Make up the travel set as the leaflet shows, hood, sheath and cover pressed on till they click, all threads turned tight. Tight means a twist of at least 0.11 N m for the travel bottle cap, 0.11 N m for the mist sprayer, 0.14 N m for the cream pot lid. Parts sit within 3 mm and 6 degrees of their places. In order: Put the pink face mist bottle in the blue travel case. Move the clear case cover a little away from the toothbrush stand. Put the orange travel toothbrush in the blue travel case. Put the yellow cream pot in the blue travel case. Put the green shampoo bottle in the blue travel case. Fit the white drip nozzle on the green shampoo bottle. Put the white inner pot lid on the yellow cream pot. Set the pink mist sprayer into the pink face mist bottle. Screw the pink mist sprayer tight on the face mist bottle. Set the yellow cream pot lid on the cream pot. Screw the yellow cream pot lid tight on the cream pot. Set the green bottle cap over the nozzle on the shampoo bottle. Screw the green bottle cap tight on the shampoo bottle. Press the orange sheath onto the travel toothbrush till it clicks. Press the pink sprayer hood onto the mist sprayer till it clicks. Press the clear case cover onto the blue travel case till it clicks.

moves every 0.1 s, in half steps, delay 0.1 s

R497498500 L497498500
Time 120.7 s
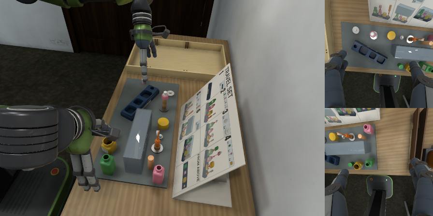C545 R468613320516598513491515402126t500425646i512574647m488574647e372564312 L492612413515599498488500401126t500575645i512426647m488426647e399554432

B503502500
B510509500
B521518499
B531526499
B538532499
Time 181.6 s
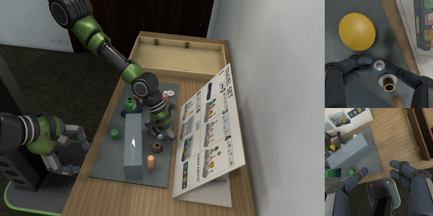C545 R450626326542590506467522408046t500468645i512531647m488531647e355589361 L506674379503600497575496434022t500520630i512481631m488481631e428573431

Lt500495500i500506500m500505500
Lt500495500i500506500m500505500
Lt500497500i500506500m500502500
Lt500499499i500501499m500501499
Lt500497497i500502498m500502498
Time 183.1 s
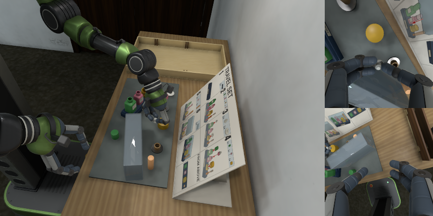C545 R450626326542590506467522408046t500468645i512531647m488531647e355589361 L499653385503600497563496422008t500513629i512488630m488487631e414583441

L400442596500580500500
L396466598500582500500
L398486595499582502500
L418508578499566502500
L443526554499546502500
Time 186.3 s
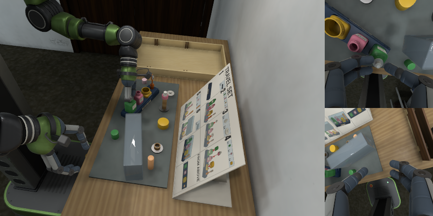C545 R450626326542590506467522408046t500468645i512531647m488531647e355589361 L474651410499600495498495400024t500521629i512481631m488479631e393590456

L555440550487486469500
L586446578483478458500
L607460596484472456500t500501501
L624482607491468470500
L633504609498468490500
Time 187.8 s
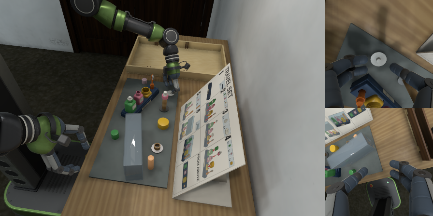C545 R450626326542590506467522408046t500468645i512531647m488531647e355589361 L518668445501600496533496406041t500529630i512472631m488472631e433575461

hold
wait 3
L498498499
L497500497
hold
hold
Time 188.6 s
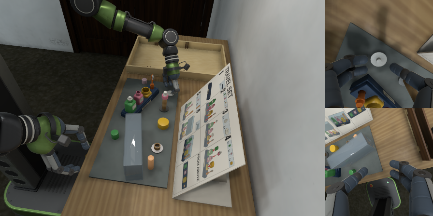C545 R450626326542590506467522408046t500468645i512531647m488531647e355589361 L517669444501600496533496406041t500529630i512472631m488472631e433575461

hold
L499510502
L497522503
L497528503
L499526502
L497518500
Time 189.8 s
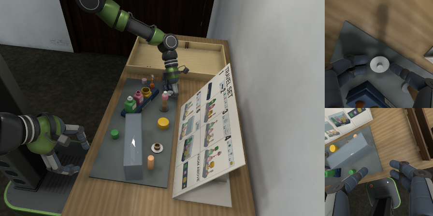C545 R450626326542590506467522408046t500468645i512531647m488531647e355589361 L517674445501600496533496406041t500529630i512472631m488472631e438572462

Lt500494500i500505500m500505500
Lt500494500i500505500m500505500
Lt500499500i500505500m500502500
Lt500499499i500501500
Lt500497498i500501499m500502499
hold
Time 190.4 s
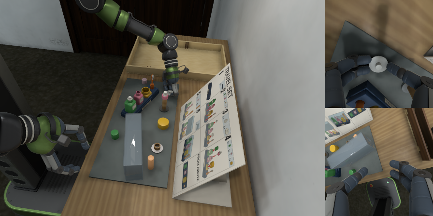C545 R450626326542590506467522408046t500468645i512531647m488531647e355589361 L517674445501600496533496406029t500523630i512478631m488477631e438572462

L500494500i500502499
L498484499m500502499
L496466499t500498499m500502499
L491440498i500502500m500502500
L478414495t500499500i500501500
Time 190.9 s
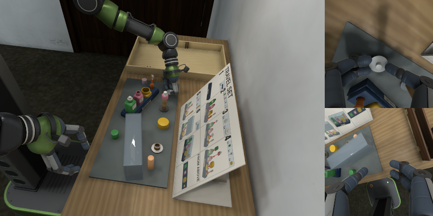C545 R451626326542591506467522408046t500468645i512531647m488531647e355589361 L517671444501600496533496406024t500520628i512479630m488479630e436574461

L460392488t500498500
L439382483i500502499m500502499
L419382475t500497499
L402402468m500503499
L386430463
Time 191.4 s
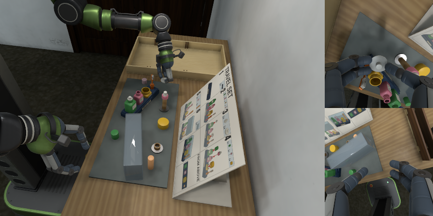C545 R450626326542590506467522408046t500468645i512531647m488531647e355589361 L508650442502600496533496406024t500520629i512479630m488479630e417584460

L390478464
L408534471
L437570479
L465578489
L485562496
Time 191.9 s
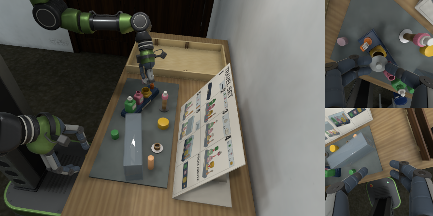C545 R450626326542590506467522408046t500468645i512531647m488531647e355589361 L489651436501600496533496406024t500520629i512479630m488479630e397589459

hold
hold
hold
L497500500
hold
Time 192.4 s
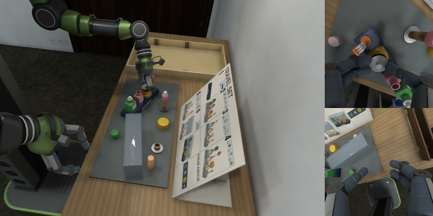C545 R450626326542590506467522408046t500468645i512531647m488531647e355589361 L489657435501600496533496406024t500520629i512479630m488479630e397589459

hold
L498504499
L497508497500500503500
L497510497
L497510497
L498508499
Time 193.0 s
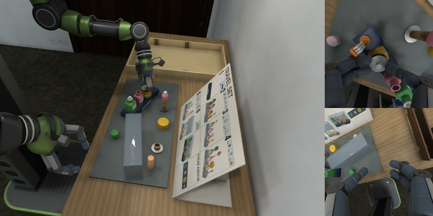C545 R450626326542590506467522408046t500468645i512531647m488531647e355589361 L488658435500600496533496406024t500520629i512479630m488479630e397589459

L497510500
L499512502
hold
hold
hold
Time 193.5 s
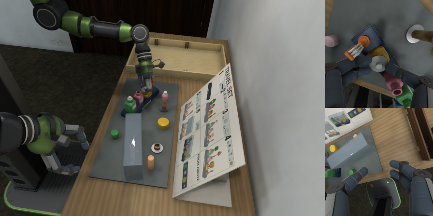C545 R450626326542590506467522408046t500468645i512531647m488531647e355589361 L488661435500600496533496406024t500520629i512479630m488479630e398589459

hold
R512502523497500500500t500501500i500499500m500499500 Lt500498499m500502499
R531508551t500505499i500496499m500496499 Lt500502500i500498500m500498500
R553514590496500502500t500501500i500499500m500499500 Lt500508500i500494500m500494500
R570520617496500502500t500505499i500496499m500496499 Lt500510500i500492500m500492500
R580522636496500502500t500501500i500499500m500499500
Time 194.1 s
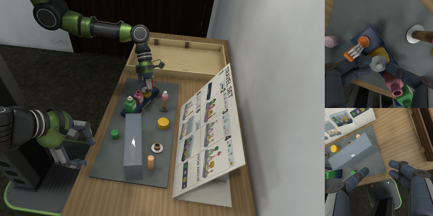C545 R455627332541591505467520408041t500471645i512529646m488529646e354589360 L488661435500600496533496406028t500522629i512477630m488477630e398589459

R586524644497500503500t500505499i500496499m500496499 L498496499
R590524649499498507500t500498501i500501501m500501501 L497482500
R591524650501498508500t500498501i500501501m500501501 L493462505498500496500
R593524651500500513500 L479434529497506482500
R593524651500500516500 L457410555495512468500
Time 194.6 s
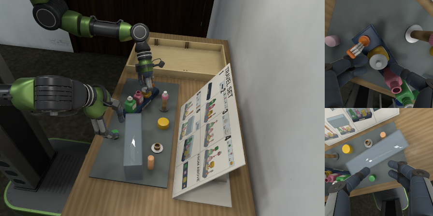C545 R472632360537593503467516407039t500472645i512528646m488528646e360590351 L488659435500600496533496406042t500530629i512471630m488471630e397589459

R593522651499500520500 L439394584494518454500
R590520652498500524500 L423388603494520448500
R593520651497500529500 L417388613494520451500
R594522650495502532500 L420394613495520459500
R592522646493502533500 L431412596494518472500
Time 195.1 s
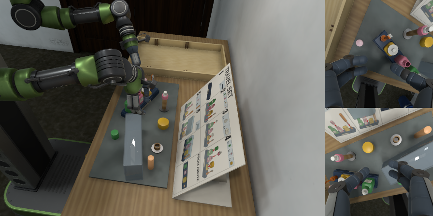C545 R491638390523597501464510407040t500471646i512528647m488528647e387588355 L478639451527596490520484403042t500530629i512471630m488471630e374590459

R589520638492502532500 L446432575494514482500
R574516618493502528500 L466458547
R556510593494502523500 L482478524498504496500
R533504558 L491490508
hold
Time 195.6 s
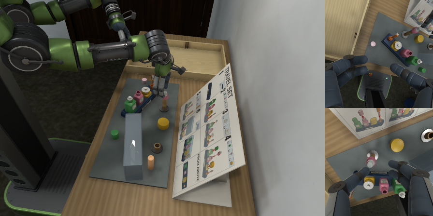C545 R508642416501600496462496407040t500471646i512528647m488528647e421572371 L469626465539591484509478403042t500530629i512471630m488471630e368589453

hold
R498498499
hold
hold
R500514497t500501500i500499500m500499500
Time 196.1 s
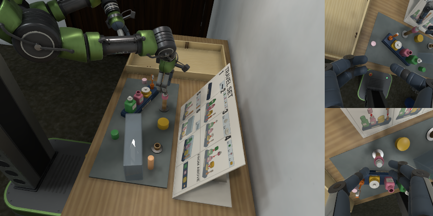C545 R510642420498600495462495408040t500471646i512528647m488528647e426567374 L468626465539591484509479403042t500530629i512471630m488471630e368589453

R499528494t500505499i500496499m500496499
R498542493t500502500i500498500m500498500
R497548495t500505499i500495499m500495499
R497544497t500501500i500499500m500499500
R498534499t500506499i500496499m500496499
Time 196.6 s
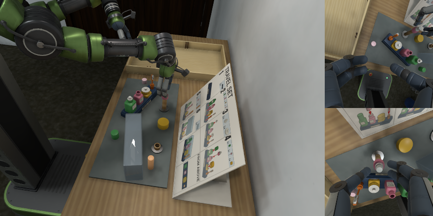C545 R510648419498600495462495408034t500475645i512525646m488525646e428565375 L468626465539591484509479403042t500530629i512471630m488471630e368589453

R498520499t500499501i500500501m500500501
R498508499
hold
hold
hold
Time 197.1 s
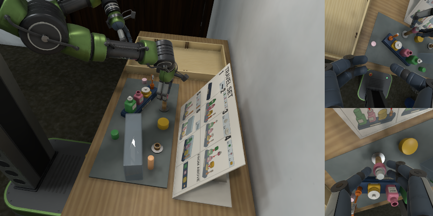C545 R510653419498600495462495408032t500475646i512524647m488524647e430562376 L468626465539591484509479403042t500530629i512471630m488471630e368589453

hold
hold
R495498496
hold
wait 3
R497498497500498500500t500506500i500494500m500494500
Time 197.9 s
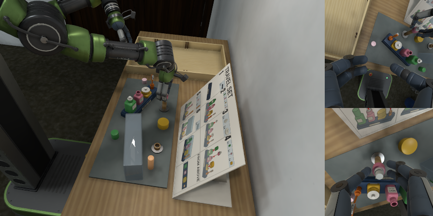C545 R510653419499600495462495408032t500475646i512524647m488524647e430563376 L468626465539591484509479403042t500530629i512471630m488471630e368589453

hold
Rt500506500i500494500m500494500
R497496497500500500500t500506500i500494500m500494500
Rt500501499i500494499m500497499
R497494497t500504499i500497499m500497499
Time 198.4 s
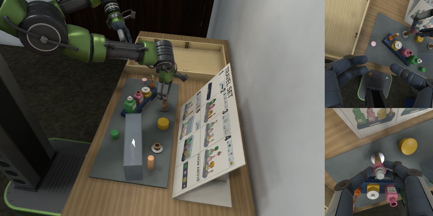C545 R510653419498600495463495407020t500481646i512518648m488518648e430563376 L468626465539591484509479403042t500530629i512471630m488471630e368589453

R497476500t500509496i500494497m500493497
R497454500t500514495i500492497m500491497
R496432499t500515494i500490496m500490496
R495418496
R495412496500498500500t500513495m500489496
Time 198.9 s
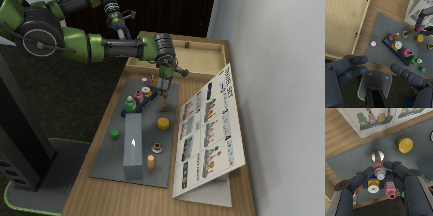C545 R510646419499600495463495407018t500482645i512517647m488517647e427566374 L468626465539591484509478403042t500530629i512471630m488471630e368589453

R493414496501490496500
R487430497504464485500
R478450498508434475500
R472468500507412467500
R469478500503402461500
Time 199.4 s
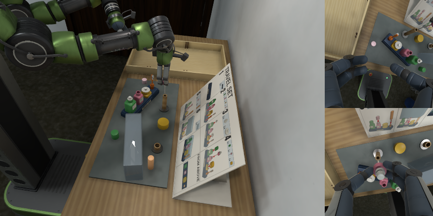C545 R508632419508600498484499401018t500482645i512517647m488517647e421572371 L468626465539591484509478403042t500530629i512471630m488471630e368589453

R466484500499398457500
R466486500494398457500
R466488500489398457500
R467490502484398456500
R467492502479400457500
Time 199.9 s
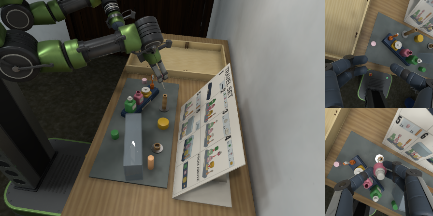C545 R502629419534593510551490414018t500482645i512517647m488517647e412578368 L468626465539591484509479403042t500530629i512471630m488471630e368589453

R467492502473400457500
R467492502469400459500
R469492500465402461500
R467494502460402464500
R467494502455404466500
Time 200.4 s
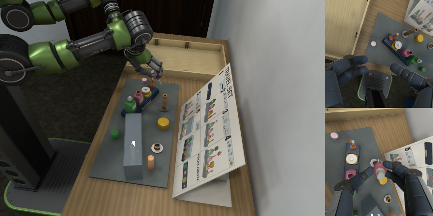C545 R497627420550584522585457470018t500482645i512517647m488517647e406581367 L468626465539591484509479403042t500530629i512471630m488471630e368589453

R467494502453404469500
R469494500452404471500
R469494500452404471500
R469496500449404471500
R467498502449404474500
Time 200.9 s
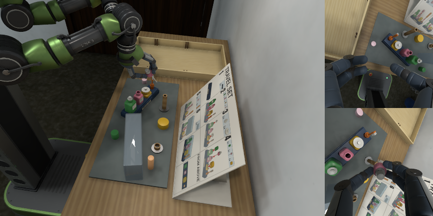C545 R491626421550581529569442543018t500482645i512517647m488517647e401583369 L468626465539591484509479403042t500530629i512471630m488471630e368589453

R470498501448404475500
R472498503446404484500
R473498501444404496500
R475500502443406510500
R477500502443410523500
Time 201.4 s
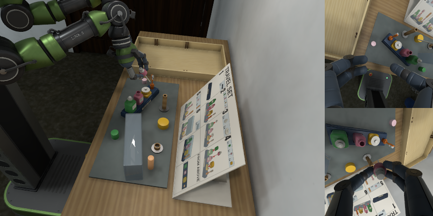C545 R485626421539587530515462591018t500482645i512517647m488517647e396584371 L468626465539591484509479403042t500530629i512471630m488471630e368589453

R481504505445414535500
R483506504450422542500
R486514504463438539500
R489520501473456532500
hold
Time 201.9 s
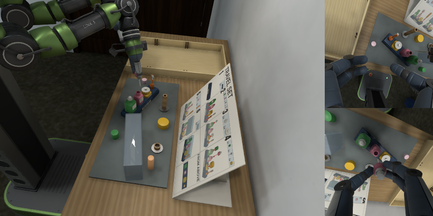C545 R481628422505599510468492594018t500482645i512517647m488517647e404578379 L468626465539591484509479403042t500530629i512471630m488471630e368589453

R494508498
R497502497497496503500
R497500497
hold
hold
R500510497
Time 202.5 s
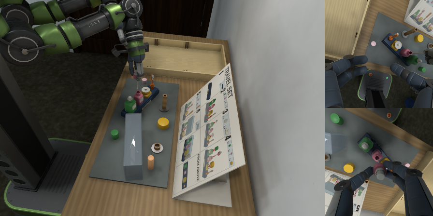C545 R481630422498600505461494592018t500482645i512517647m488517647e407576382 L468626465539591484509479403042t500530629i512471630m488471630e368589453

R501520496502500501500
R502534494
R503544497
R501556498
R498564499
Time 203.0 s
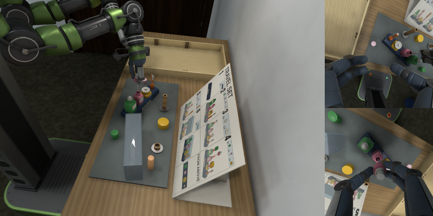C545 R481635421497600506461494592018t500482645i512517647m488517647e408576381 L468626465539591484509479403042t500530629i512471630m488471630e368589453

R497566497
R497558497
R498540499
R498520499
hold
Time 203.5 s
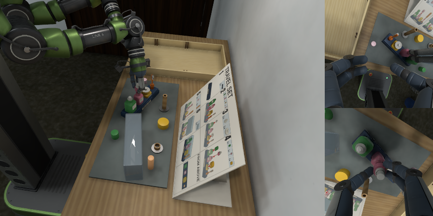C545 R481647421497600506461494592018t500482645i512517647m488517647e409575382 L468626465539591484509479403042t500530629i512471630m488471630e368589453

hold
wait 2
R497500497
R497502497
R497504497
R498508499
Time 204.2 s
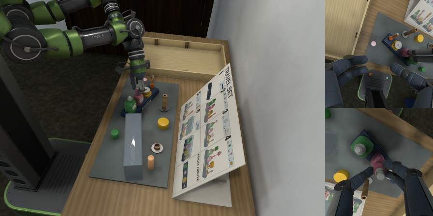C545 R481648421497600506461493592018t500482645i512517647m488517647e409575382 L468626465539591484509479403042t500530629i512471630m488471630e368589453

R498510499
R498512499
R498514499
R498512499
hold
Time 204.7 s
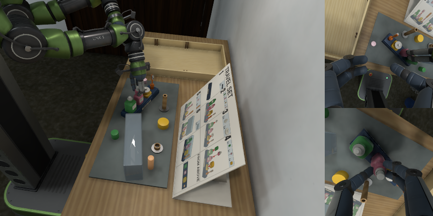C545 R481651421497600506461494592018t500482645i512517647m488517647e409575383 L468626465539591484509479403042t500530629i512471630m488471630e368589453

Rt500512496i500489496
hold
hold
hold
R497500497500516500500
R494502498501536498500
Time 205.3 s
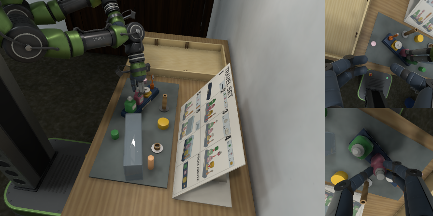C545 R481652421497600506461494592018t500482645i512517646m488517647e410574383 L468626465539591484509479403042t500530629i512471630m488471630e368589453

R494502498501572498500
R493502499500602500500
R493500499500624500500
R494500501500634503500
R494500501500638503500
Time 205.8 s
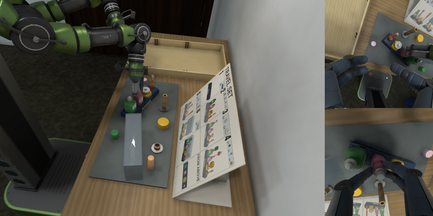C545 R481652422502600507518493598018t500482645i512516646m488517646e415570386 L468626465539591484509479403042t500530629i512471630m488471630e368589453

R496500502500640503500
R496500502500640503500
R496500502502640501500
R496500502502640501500
R497500503502640501500
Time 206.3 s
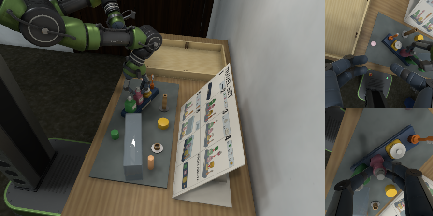C545 R481652422507600503591492541018t500482645i512516646m488517646e424563386 L468626465539591484509479403042t500530629i512471630m488471630e368589453

R497500503502640501500
R500500503503640503500
R500500503503640503500
R502500501504640501500
R502502501503640500500
